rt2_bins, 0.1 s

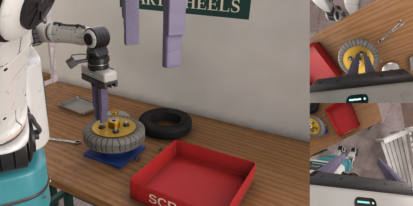R 280 -277 492, 0 0 -100, 0 -100 0, 128. L 359 244 137, 0 0 -100, -27 96 0, 18. Base. Camera 53 -747 620, 41 82 -39, 90 -44 1

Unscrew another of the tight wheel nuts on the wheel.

0 128 128 128 128 128 128 0 128 128 126 128 128 83 219 128 128 128
